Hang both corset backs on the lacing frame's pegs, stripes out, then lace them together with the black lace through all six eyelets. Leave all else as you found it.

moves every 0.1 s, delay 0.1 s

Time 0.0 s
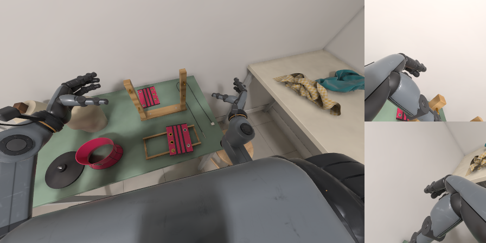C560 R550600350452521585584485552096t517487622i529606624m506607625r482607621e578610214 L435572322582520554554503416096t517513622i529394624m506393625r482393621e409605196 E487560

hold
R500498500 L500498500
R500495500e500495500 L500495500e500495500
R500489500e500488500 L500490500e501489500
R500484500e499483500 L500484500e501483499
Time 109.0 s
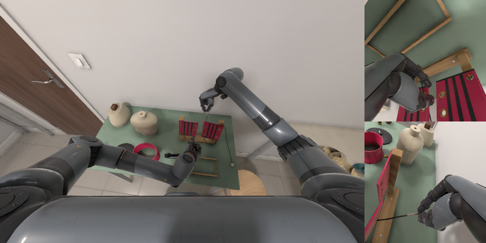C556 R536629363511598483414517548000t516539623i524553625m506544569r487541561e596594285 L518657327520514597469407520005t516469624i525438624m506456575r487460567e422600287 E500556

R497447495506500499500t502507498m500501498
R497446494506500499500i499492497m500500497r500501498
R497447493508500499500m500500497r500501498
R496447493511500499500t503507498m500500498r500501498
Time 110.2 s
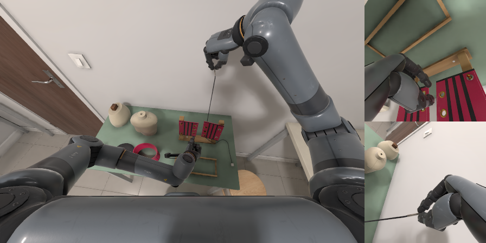C556 R532560356517590541414493551000t516539623i524552625m506544565r486542558e604576292 L518657327521514597469407520005t516469624i525438624m506456575r487460567e422600287 E500556

R498448493517500497500m500500502r500499502
R498448494517500497500m500500503r500499503
R499448494517500498500
R499449493517500498500
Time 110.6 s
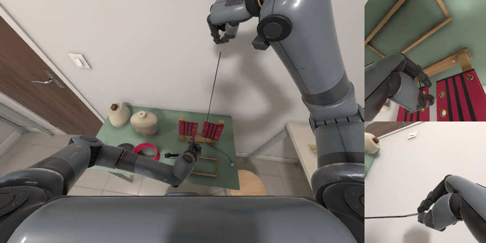C556 R532537354521576562414484548000t516538623i524552626m506544568r487541560e604566296 L518657327521514597469407520005t516469624i525438624m506456575r487460567e422600287 E500556

R499449493517500498500
R499451494516500498500
R499457495513500498500
R500464497509500499500
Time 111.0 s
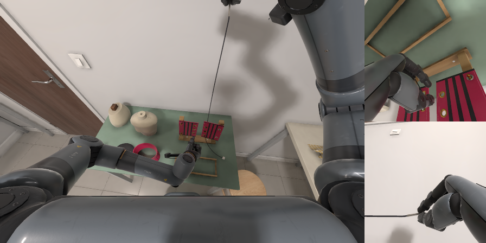C556 R531516352523559578413476544000t516538623i524552626m506544568r487541561e602556299 L518657327521514597469407520005t516469624i525438624m506456575r487460567e422600287 E500556

R500472499505500500500
R500476500
R500479500
R500491501499500500500
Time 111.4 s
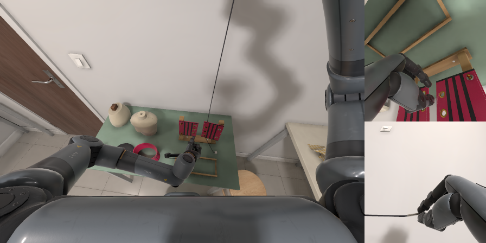C556 R531504351523556580413474543000t516538623i524552626m506544568r487541561e600549301 L518657327521514597469407520005t516469624i525438624m506456575r487460567e422600287 E500556

R500512503496500500500e500509500
R501532506493500501500e503522497
R502545508491500501500
R502552509489500502500
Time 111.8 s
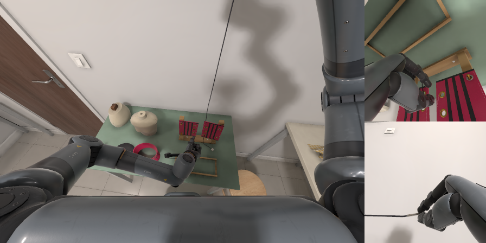C556 R532516353522563575414477545000t516538623i524552626m506544568r487541561e601556300 L518657327521514597469407520005t516469624i525438624m506456575r487460567e422600287 E500556

R501555509487500502500 L500500500
R500553508485500502500
R500553507483500502500
R501554507483500502500
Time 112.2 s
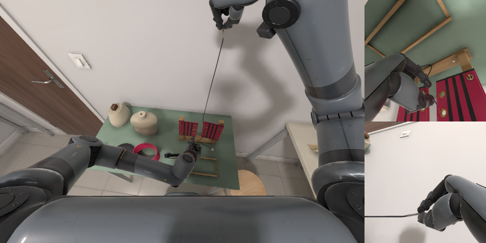C556 R532540357520578559414485549000t516538623i524552626m506544568r487541561e603567296 L518657327521514597469407520005t516469624i525438624m506456575r487460567e422600287 E500556

R501555507482500502500
R502554506482500502500
R502554506483500502500
R502553506483499502500
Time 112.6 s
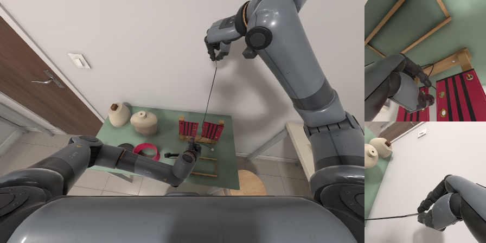C556 R532564359517591537415495552000t516538623i524552626m506544568r487541561e603576292 L518657327521514597469407520005t516469624i525438624m506456575r487460567e422600287 E500556

R503554505483499502500
R504555505483500502500
R504554506483500502500
R503555506483500502500e492517496
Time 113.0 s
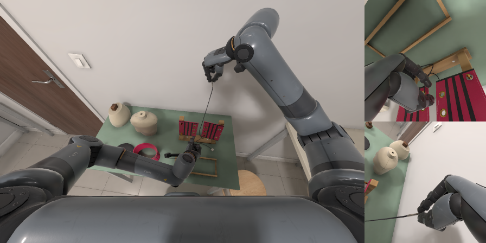C556 R534588360514598512414506551000t516538623i524552626m506544568r487541561e602583289 L518657327521514597469407520005t516469624i525438624m506456575r487460567e422600287 E500556

R503555505483500503500
R502542503487500502500
R501520501t502506498i499494498
R500504500499500500500t502507498m500500499r500500499
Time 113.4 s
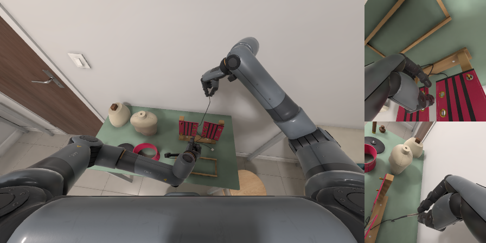C556 R535606361512599494414513549000t516538623i524552625m506544568r487541561e599588287 L518657327521514597469407520005t516469624i525438624m506456575r487460567e422600287 E500556

Rt502505499i500496499
Rm500499500r500501500
R500500500m500500501r500500501
R501516501495500500500
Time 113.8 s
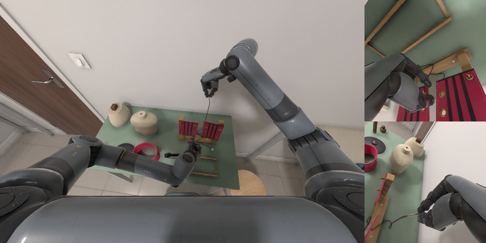C556 R535605361512599494414513549000t516538624i524552625m506544568r487542560e599588288 L518657327521514597469407520005t516469624i525438624m506456575r487460567e422600287 E500556

R501539502488500501500
R499553501486500502500
R497556498486500502500
R495555495487500502500t502506498i500495498
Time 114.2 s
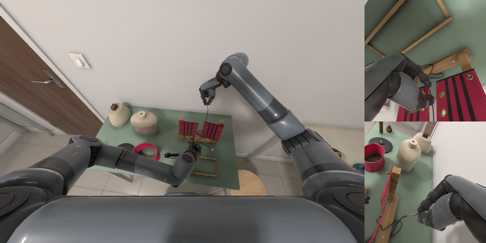C556 R534625360510596475413521546000t516538624i524552625m506544568r487541561e595592288 L518657327521514597469407520005t516469624i525438624m506456575r487460567e422600287 E500556

R494555494488500502500t502507498
R493555493488500501500t502508498i499494498m500500499r500500499
R493554493488500501500m500500498r500500498
R494545495490501502500t503509497m500500497r500501498
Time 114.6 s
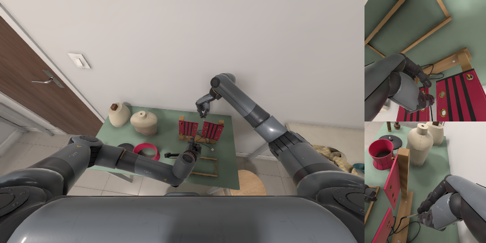C556 R532649357508590457413527541000t516538624i524551625m506544568r487541560e586597289 L518657327520514597469407520005t516469624i525438624m506456575r487460567e422600287 E500556

R496534496493501501500r500501498
R498519497497500500500r500501498
R499507499i500493497m500500499
R500500500t503507498i500494498
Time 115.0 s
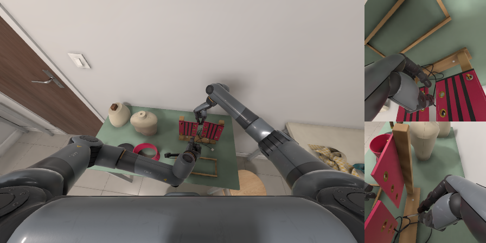C556 R531659356507587451413529539000t516538623i524551625m506544565r486543558e582598290 L518657327521514597469407520005t516469624i525438624m506456575r487460567e422600287 E500556

R500499500500500500500t503505499i500496499
Rt502505499i500498499m500500502r500499502
Rr500499503
Rt502506498m500500503
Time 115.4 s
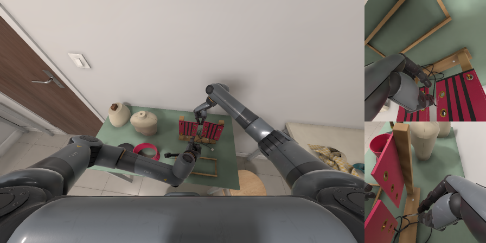C556 R531659356507587451413529539000t516538624i524552625m506544566r487542559e582598291 L518657327521514597469407520005t516469624i525438624m506456575r487460567e422600287 E500556

hold
hold
hold
hold
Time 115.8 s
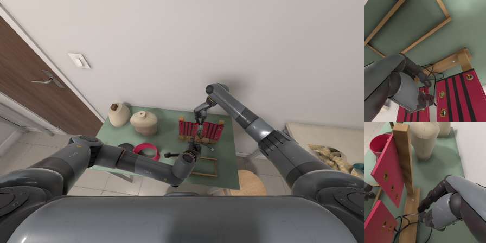C556 R531659356507587451413529539000t517539623i524553625m506544568r487542560e582598291 L518657327521514597469407520005t516469624i525438624m506456575r487460567e422600287 E500556

R499500494499504500500
R499500486498508501500
R499500481497511501500
R498500479497511500500
